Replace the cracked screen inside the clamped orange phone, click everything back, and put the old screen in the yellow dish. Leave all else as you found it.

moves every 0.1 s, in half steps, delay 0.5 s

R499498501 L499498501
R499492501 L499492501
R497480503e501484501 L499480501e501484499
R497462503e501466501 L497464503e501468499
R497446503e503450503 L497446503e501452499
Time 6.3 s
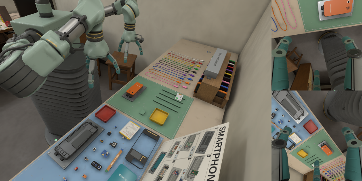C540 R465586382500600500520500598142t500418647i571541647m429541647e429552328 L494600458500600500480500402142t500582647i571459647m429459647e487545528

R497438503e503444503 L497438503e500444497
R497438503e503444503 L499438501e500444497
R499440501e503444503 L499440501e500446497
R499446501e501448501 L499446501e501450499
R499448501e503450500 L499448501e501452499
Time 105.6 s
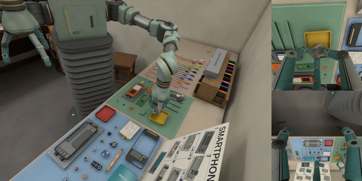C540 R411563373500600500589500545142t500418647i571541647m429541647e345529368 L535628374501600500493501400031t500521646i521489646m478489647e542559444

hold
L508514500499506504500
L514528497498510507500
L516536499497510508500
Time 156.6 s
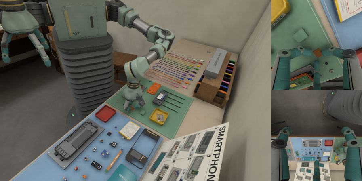C540 R410563373500600500589500545142t500418647i571541647m429541647e345529368 L503641386500600500444500417030t500523633i520489633m480489632e540569444

L500498503t500494500i495502500m504502500
Lt500496500i495503500m504502500
Lt500500498i498502498m502501498
Lt500498497i495503496m505503496
hold
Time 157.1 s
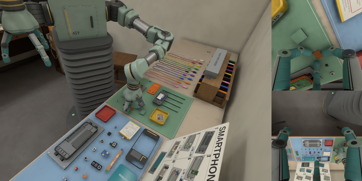C540 R410563373500600500589500545142t500418647i571541647m429541647e345529368 L503642385500600500443500417028t500522633i519489633m481489632e540570444

hold
L500492503i496502498
L500486503
L500476503
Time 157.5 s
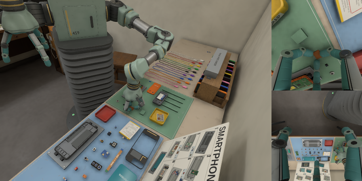C540 R410563373500600500589500545142t500418647i571541647m429541647e345529368 L503641385500600500443500417022t500518633i516490634m483490633e540570444

L500468503
L500462503
L500462503
L499472501
hold
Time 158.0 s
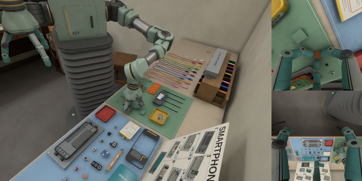C540 R410563373500600500589500545142t500418647i571541647m429541647e345529368 L503641386500600500443500418022t500519633i516491633m483490632e540569444

hold
L501496501
hold
L501498504i496503497m504504497
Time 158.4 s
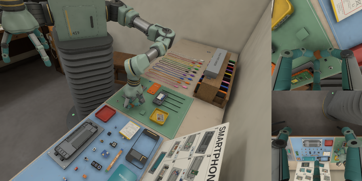C540 R410563373500600500589500545142t500418647i571541647m429541647e345529368 L503635386500600500444500417022t500519633i516491633m483490632e541566444

L501498518
L502498534
L505498559
L507498582
L508498601
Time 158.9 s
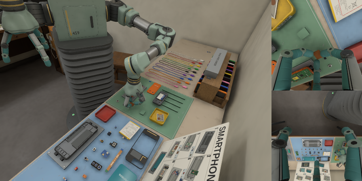C540 R410563373500600500589500545142t500418647i571541647m429541647e345529368 L503634386500600500443500418022t500519633i516491633m483490632e541565444

L509498608
L508498603
L507498591
L504502565
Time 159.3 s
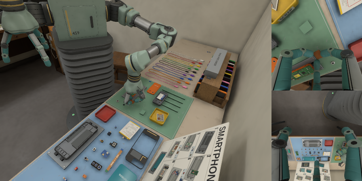C540 R410563373500600500589500545142t500418647i571541647m429541647e345529368 L503634392500600500443500418022t500519633i516491632m483490632e544565447

L502506540
L500506520
Li497503498
hold
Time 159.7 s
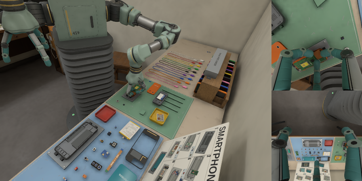C540 R411563373500600500589500545142t500418647i571541647m429541647e345529368 L505634410500600500443500417022t500519633i516491632m483490632e551565460

hold
L501502501
L501504501
L499506501
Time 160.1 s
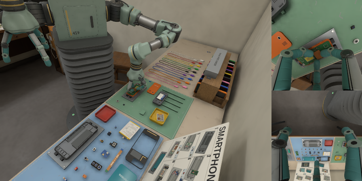C540 R411563373500600500589500545142t500418647i571541647m429541647e345529368 L505635417500600500444500417022t500519633i516491632m483490632e554566466

L499502501t500497498i498502499m503503498
Lt500499500i499501500m501501500
Lt500501500i501500500m499500500
Lt500502500i502499500m498499500
Lt500503500
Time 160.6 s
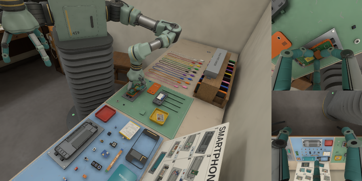C540 R411563373500600500589500545142t500418647i571541647m429541647e345529368 L505636417500600500444500417022t500519633i516491632m483491632e554566466

Lt500502500i502498500m499499500
hold
hold
L499490501
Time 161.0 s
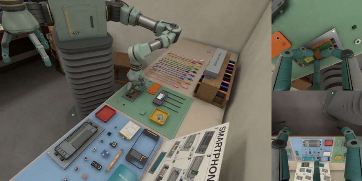C540 R411563373500600500589500545142t500418647i571541647m429541647e345529368 L505636417500600500444500417023t500520633i516491632m482491632e554566466

L499482501t500495500i497502500m504502500
L499474501t500494500i496502500
L500472503i496502500m504502500
L500470503t500496500i496502500m504502500
L500470503t500497500i496503500m504502500
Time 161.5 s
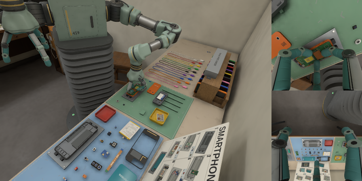C540 R411563373500600500589500545142t500418647i571541647m429541647e345529368 L505636417500600500444500417028t500522633i519489632m481490632e554566466

L500478503t500496500i496503500m504502500
Lt500496500i496503500m504502500
Lt500496500i496502500m504502500
Lt500496500i495502500m504502500
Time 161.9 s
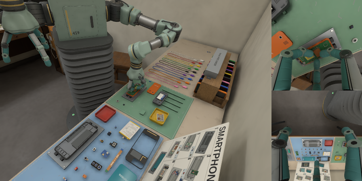C540 R411563373500600500589500545142t500418647i571541647m429541647e345529368 L505633417500600500443500418019t500517633i515491632m484491632e554564466

Lt500495500i495502500m504502500
L499500501t500495500i495503500m504503500
L497512500500498500500t500500499i499501499m501501499
L494524497t500497498i496503497m504502497
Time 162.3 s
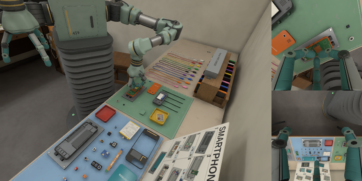C540 R411563373500600500589500545142t500418647i571541647m429541647e345529368 L505629417500600500443500418009t500512633i511494633m489494633e555562466

L494532497500496500500m504502497
L497532497
L499528499i496503497
L499524501
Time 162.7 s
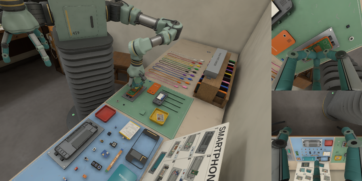C540 R411563373500600500589500545142t500418647i571541647m429541647e345529368 L505629417500600500444500417000t500507633i507496634m493496633e555562466

L499522501
L500528503t500488492i485510487m515509488
L500528503500500500500t500481484i475515474m524514475
L501522504t500477480i471518466m528517467
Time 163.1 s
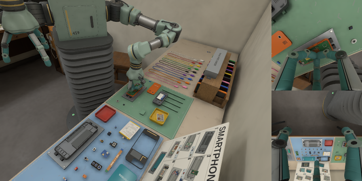C540 R411563373500600500589500545142t500418647i571541647m429541647e345529368 L505634416500600500445500417000t500507633i506496633m493496633e554565465

L499506504m528517468
L499490504t500479481i472517468m528517469
L499472504t500487487i480513478m520512479
L499460504t500503497i497502494m503502494
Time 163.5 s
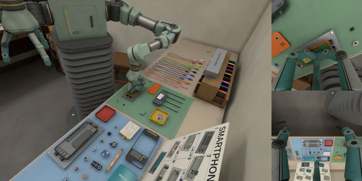C540 R410563373500600500589500545142t500418647i571541647m429541647e345529368 L505636416500600499445500416000t500506631i506496631m494496631e554567465

L499462504t500514501i511494500m489494500
Lt500514502i513492502m488492502
hold
hold
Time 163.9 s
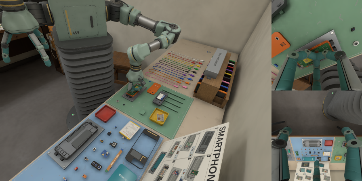C540 R411563373500600500589500545142t500418647i571541647m429541647e346530368 L505636416500600499445500416000t500505631i505496632m494496631e554567465

hold
L511500514t500495500i496502500m503502500
L525500532t500495498i495503497m504502498
L548504559t500488493i486508490m514508490
